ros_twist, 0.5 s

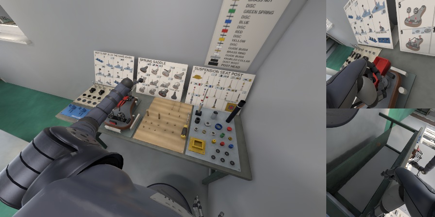R 229 -164 702, 95 -2 -30, -5 98 -22, 96, tips 15 -12 123, 21 106 124, 4 106 125, -13 107 122, -28 104 102. L 515 595 865, 2 0 -100, -35 -94 0, 0, tips 17 -35 107, 19 -56 108, 6 -43 74, -10 -40 66, -22 -39 59. Head 32 49. Camera 116 40 1449, 56 35 -75, 52 -85 0

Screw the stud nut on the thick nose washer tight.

right_twist: {linear: {x: 0.000, y: 0.000, z: 0.000}, angular: {x: 0.00, y: 0.00, z: 0.00}}
right_gripper: {position: 0.096}
right_thumb: {thumb_x: 0.000, thumb_y: 0.000, thumb_z: 0.000}
right_index: {index_x: 0.000, index_y: 0.000, index_z: 0.000}
right_middle: {middle_x: 0.000, middle_y: 0.000, middle_z: 0.000}
right_ring: {ring_x: 0.000, ring_y: 0.000, ring_z: 0.000}
right_little: {little_x: 0.000, little_y: 0.000, little_z: 0.000}
left_twist: {linear: {x: 0.003, y: 0.001, z: 0.000}, angular: {x: 0.00, y: 0.01, z: -0.99}}
left_gripper: {position: 0.000}
left_thumb: {thumb_x: 0.001, thumb_y: -0.006, thumb_z: -0.007}
left_index: {index_x: 0.001, index_y: 0.011, index_z: -0.006}
left_middle: {middle_x: 0.000, middle_y: 0.001, middle_z: -0.005}
left_ring: {ring_x: 0.000, ring_y: 0.000, ring_z: -0.007}
left_little: {little_x: 0.002, little_y: -0.002, little_z: -0.005}
head: {pan: 0.00, tilt: 0.00}
